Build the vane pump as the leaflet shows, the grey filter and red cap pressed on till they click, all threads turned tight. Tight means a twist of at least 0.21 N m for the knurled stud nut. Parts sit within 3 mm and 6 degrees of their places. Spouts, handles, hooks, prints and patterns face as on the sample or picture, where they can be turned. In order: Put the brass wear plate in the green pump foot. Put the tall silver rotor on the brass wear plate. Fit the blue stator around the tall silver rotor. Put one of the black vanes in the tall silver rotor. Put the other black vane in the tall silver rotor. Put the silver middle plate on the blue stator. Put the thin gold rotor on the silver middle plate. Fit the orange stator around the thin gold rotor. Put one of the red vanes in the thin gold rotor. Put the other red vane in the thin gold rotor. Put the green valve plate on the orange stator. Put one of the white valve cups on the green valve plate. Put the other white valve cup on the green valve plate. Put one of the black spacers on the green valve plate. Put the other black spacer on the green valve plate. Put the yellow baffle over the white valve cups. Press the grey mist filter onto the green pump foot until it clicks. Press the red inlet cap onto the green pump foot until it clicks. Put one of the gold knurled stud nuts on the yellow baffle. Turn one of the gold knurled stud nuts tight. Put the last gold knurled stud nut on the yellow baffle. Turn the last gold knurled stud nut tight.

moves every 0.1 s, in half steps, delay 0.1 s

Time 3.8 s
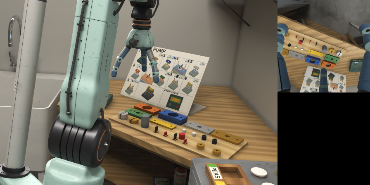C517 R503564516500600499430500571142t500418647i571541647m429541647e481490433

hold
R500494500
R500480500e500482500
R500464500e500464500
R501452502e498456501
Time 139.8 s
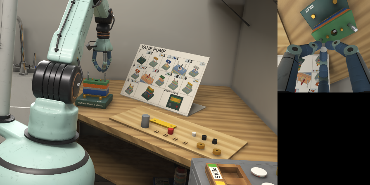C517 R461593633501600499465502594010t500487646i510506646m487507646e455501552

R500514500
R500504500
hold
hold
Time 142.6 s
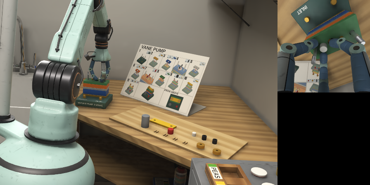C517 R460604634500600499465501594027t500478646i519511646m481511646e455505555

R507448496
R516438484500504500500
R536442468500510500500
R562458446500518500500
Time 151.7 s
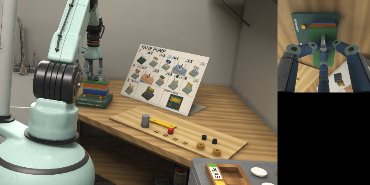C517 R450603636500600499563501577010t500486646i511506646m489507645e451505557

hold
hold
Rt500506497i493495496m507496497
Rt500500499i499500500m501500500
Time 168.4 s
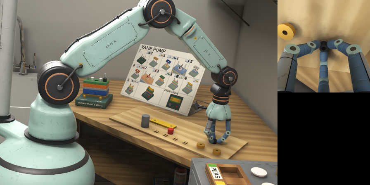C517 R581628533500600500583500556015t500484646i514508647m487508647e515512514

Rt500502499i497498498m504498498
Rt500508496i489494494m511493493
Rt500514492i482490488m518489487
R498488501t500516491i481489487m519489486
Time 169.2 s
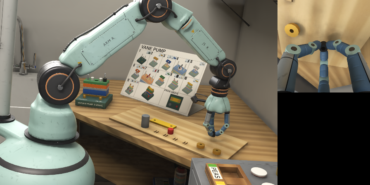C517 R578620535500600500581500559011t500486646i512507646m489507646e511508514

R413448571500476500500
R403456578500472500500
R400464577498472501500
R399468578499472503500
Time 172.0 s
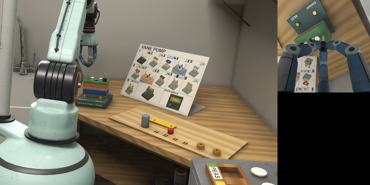C517 R444587637500600499465501594011t500485646i511507645m489506646e448502553

hold
R501518502
R499534503
R501534502
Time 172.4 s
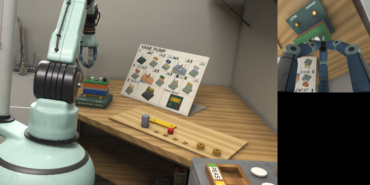C517 R444590637500600499465501594011t500485646i512506645m489506646e448502554

R500524500
R500512500
hold
R500500500
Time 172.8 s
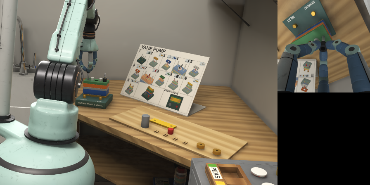C517 R444594637500600499465501594011t500485646i512506645m489506646e448503555

hold
R500504500
R500522500
R500542500
R500544500
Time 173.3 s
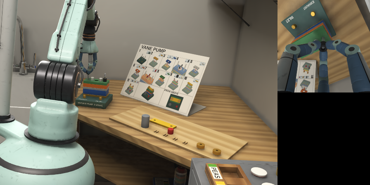C517 R444599637500600499465501594011t500485646i512506645m489506646e448505556

R500534500
R500520500
hold
hold
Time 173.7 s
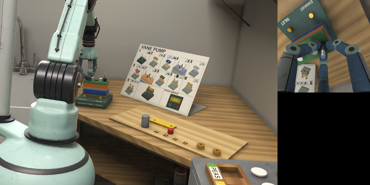C517 R444603637500600499465501594011t500485646i512506645m489506646e448506558

Rt500513494i488491493m511491493
Rt500504498i496497498m504497498
Rt500499500i501500500m499500500
Rt500497500i503501500m497501500
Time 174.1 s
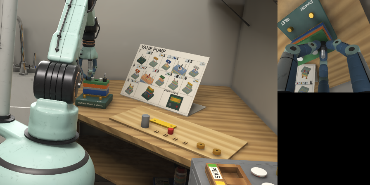C517 R444603637500600499465501594013t500484646i513507646m488506646e448506558

Rt500495500i504502500m496502500
Rt500494500i506504500m493504500
hold
hold
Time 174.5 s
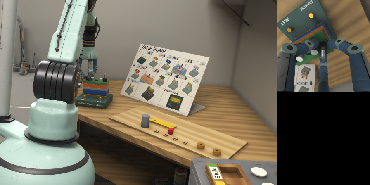C517 R444604637500600499465501594024t500478646i517509646m483509646e448506558

R500496500
R500476500i501501501
R499456498
R499450498
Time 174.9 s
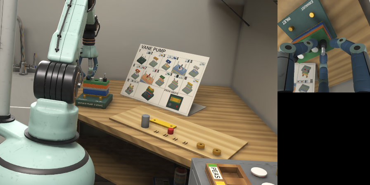C517 R444600637500600499465501594029t500477646i520511646m480511646e448505557

R500454500
R500472500
R500490500
hold
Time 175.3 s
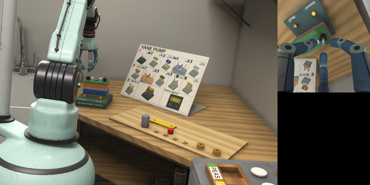C517 R444592637500600499465501594029t500477646i520512647m480511646e448503554

hold
Rt500490501i496497501m505498501
Rt500488502
Rt500488502i496497501
Rt500488500i495498500m505498500
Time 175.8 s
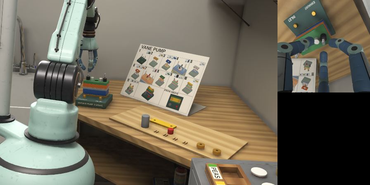C517 R444592637500600499465501594031t500468648i517509648m484509647e448503554

Rt500490499i495498500m504498500
Rt500490499i495497499m504497500
Rt500489499i494497499m504497500
Ri494497499m505497500
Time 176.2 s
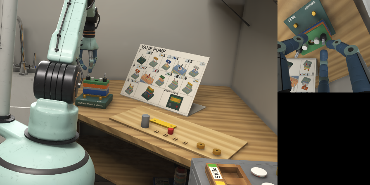C517 R444592637500600499465501594032t500455647i512507648m488507647e448503554

Rm505498499
Rt500498500
hold
hold
R502480499
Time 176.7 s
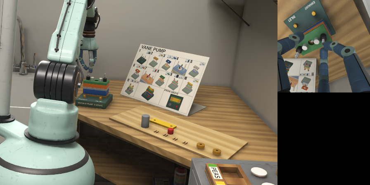C517 R444592637500600499465501594030t500448647i507505647m492505647e448503554

R508462494500502500500
R531464479500510500500
R556478462500518500500
R580492443500526500500
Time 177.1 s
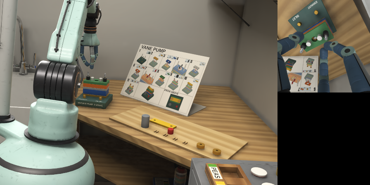C517 R447587635500600499468501595030t500448647i507505647m492505647e450500551

R595502433500532500500
R602512429500532500500
R603518430499532498500
R602522429499532498500
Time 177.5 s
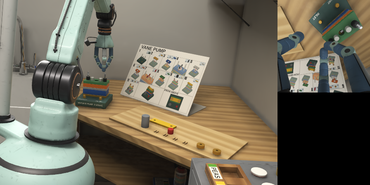C517 R466587622499600500489500599030t500448647i507505647m492505647e457492541

R600524430499532498500
R600528430500532500500
R598532431500532500500
R599534433499532498500
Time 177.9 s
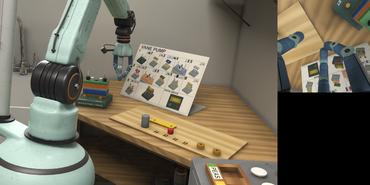C517 R489592607499600500513500599030t500448647i507505647m492505647e465489534

R598536434499530498500
R597540432499530498500
R595542433499530498500
R595548433499530498500
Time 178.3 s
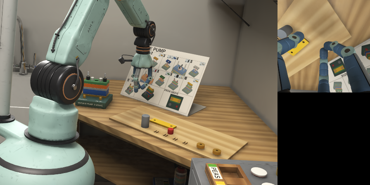C517 R510600592499600500536500593030t500448647i507505647m492505647e473489530

R590554437499530498500
R583560441499528498500
R573564451499522498500
R550558466502514499500
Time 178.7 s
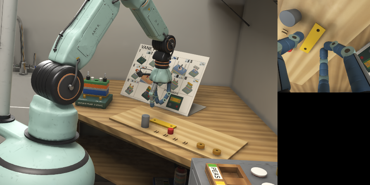C517 R530612579499600500556500583030t500448647i507505647m492505647e484494530

R525544483502508499500
R508524494499504498500
hold
hold
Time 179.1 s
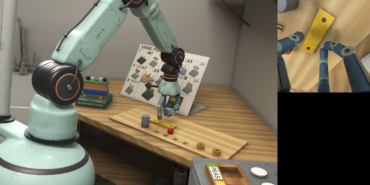C517 R538622574500600500562500578030t500448647i507505647m492505647e490499531

hold
R500512500
R502524499
R502530499
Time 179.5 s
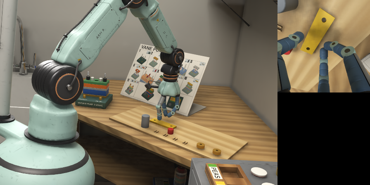C517 R538623574500600500562500578030t500448647i507505647m492505647e491500532

R500528500
R500526500
R500522500
hold
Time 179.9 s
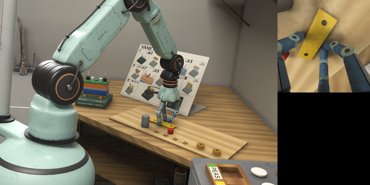C517 R538629574500600500562500578030t500448647i507504647m492504647e493503534

R499510498m501500500
hold
Rm502500500
Rt500505500i497498500m504498500
hold
Rt500505500
Rt500505500
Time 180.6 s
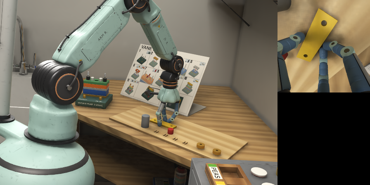C517 R538629574500600500562500578026t500451647i506503647m494503647e493503534

Rt500505499i493497496m507497496
Rt500516497i481490487m519490487
Rt500526493i471485475m529484475
Rt500528492i469483472m531483472
R499504498t500528492i468483472m532483472
R498484501
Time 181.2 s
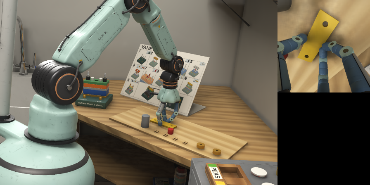C517 R538629574500600500562500578020t500455646i505501646m495501646e493503534

R492460506500498500500
R471436522500494500500t500522494
R449420542500492500500
R429422560500488500500
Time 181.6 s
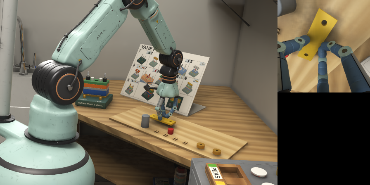C517 R535622576500600500561500580016t500461645i505499646m495499646e489499532

R419436569500486500500t500522493
R412444574500484500500
R411450575501484502500
R410454578501484502500
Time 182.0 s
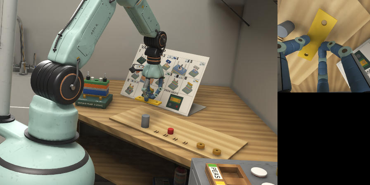C517 R518606590501600500552500585016t500461645i505499646m495499646e477493532

R409458579499482503500
R407464577498482501500
R406468578500484500500
R405468581501484502500
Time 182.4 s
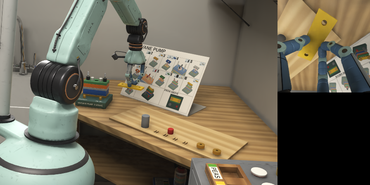C517 R498597607501600499541501591016t500461645i505499646m495499646e469492537

R407470580501482502500
R404474580501482502500
R406478578501484502500
R409486579501484502500
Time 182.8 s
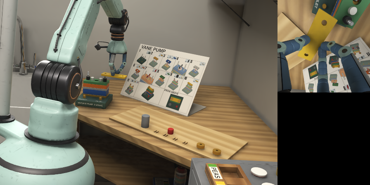C517 R474590626500600499527501596016t500461645i505499646m495499646e459497547

R414492573500484500500
R435502554500488500500
R458510534501492502500
R480510516
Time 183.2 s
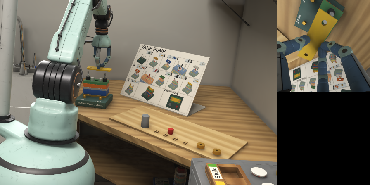C517 R458589639501600499518501598016t500461645i505499646m495499646e454504555

hold
hold
hold
R503508501498500501500
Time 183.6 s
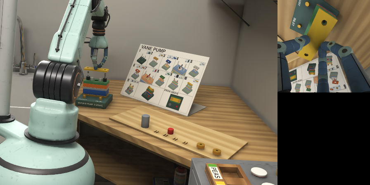C517 R455590641500600499516501599016t500461645i505499646m495499646e453506557

R504518502496500501500
R503518501
R500514500497502499500
R500506500
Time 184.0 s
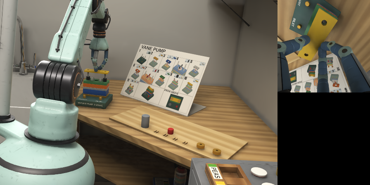C517 R456593641500600497516503599016t500461645i505499646m495499646e453508558

R500502500500500500500
hold
hold
R500512500
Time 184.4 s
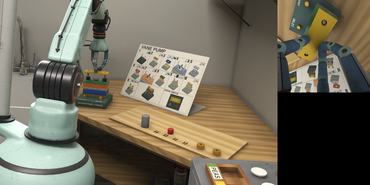C517 R456594641500600497517503599016t500461645i505499646m495499646e453508559

R500524500
R500526500
R500520500
hold
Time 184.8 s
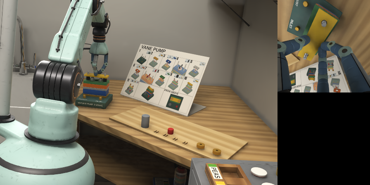C517 R456599641500600497517503599016t500461645i505499646m495499646e453509560

hold
hold
R501500502t500519495i474489478m526488478
Rt500508499i497502495m502502495
Rt500494501i527520502m472520502
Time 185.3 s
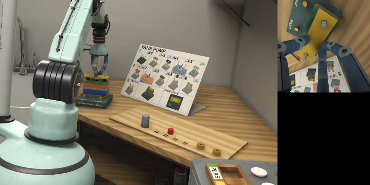C517 R456599641500600497517503599016t500461645i505499646m495499646e453510560

R499496503t500489501i538526501m462526501
R499488503t500486501i535522502
R500482500t500492500
R501486497t500498500
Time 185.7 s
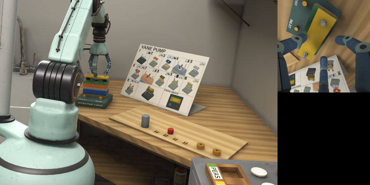C517 R456598641500600497517503599070t500452646i535520647m465521647e453510560

hold
hold
hold
R500482500t500512500i490494500m510494500
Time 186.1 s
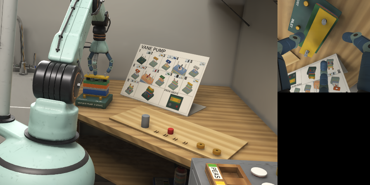C517 R456596641500600497517503599084t500449646i543525647m457525646e453509559

R506462494500502500500
R518462473500508500500t500512500i490494500m510494500
R536472449500514500500t500512500i490494500m510494500
R553484425500520500500t500503499i496498499m504497499
